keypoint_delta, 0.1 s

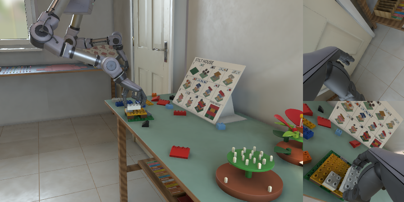R -86 353 1236, 1 100 -1, 97 0 24, 57, tips 14 10 124, 24 82 125, 5 82 125, -12 43 55, -28 40 51. L -250 277 1981, -50 85 19, -87 -48 -14, 96, tips 15 12 123, 26 -105 124, 5 -106 125, -16 -106 122, -39 -101 104. Base. Camera 428, 0 26 97, 100 0 0

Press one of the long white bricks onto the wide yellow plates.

R499511503514500500485501493t504541489i498479496m500478494r500500500l500500500 L500500501500499499500500499l500499499 B500500500
